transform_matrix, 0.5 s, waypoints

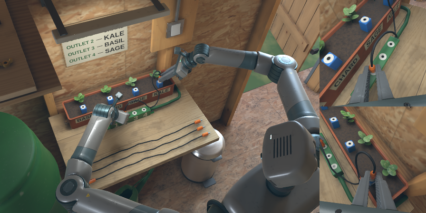R 799 -174 141, 47 40 -79, 66 -75 0, 14. L 755 69 71, 33 -53 -78, -85 -52 0, 14. Base. Camera -40 521 1314, 47 -39 -79, -57 -82 7
right matrix: 0.589 0.660 0.467 0.799 0.521 -0.752 0.405 -0.174 0.618 0.004 -0.786 0.141; gripper: 0.014
left matrix: 0.405 -0.852 0.331 0.755 -0.664 -0.523 -0.534 0.069 0.629 -0.003 -0.778 0.071; gripper: 0.014
base: 0.000 0.000 0.000

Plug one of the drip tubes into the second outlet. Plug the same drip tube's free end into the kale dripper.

right matrix: 0.591 0.666 0.455 0.795 0.529 -0.746 0.405 -0.175 0.609 0.001 -0.793 0.111; gripper: 0.000
left matrix: 0.421 -0.853 0.310 0.753 -0.690 -0.523 -0.501 0.071 0.590 -0.003 -0.808 0.039; gripper: 0.000
